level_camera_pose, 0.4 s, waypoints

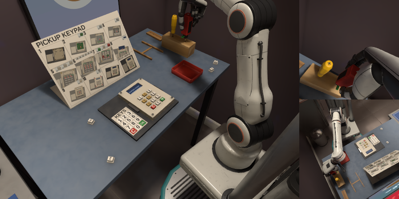R 204 510 1035, 0 100 -3, 73 2 69, 56, tips 22 28 177, 33 105 178, 9 105 178, -14 61 83, -32 59 75. Base. Camera 1542, 1 73 69, 100 -1 0
R551627509500600497573502569056t500500500i500500500m500500500r500500500l500500500 B500500500

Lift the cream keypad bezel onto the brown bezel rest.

R551627509501600497572501569068t500494500i500506500m500506500r500496511l501497508
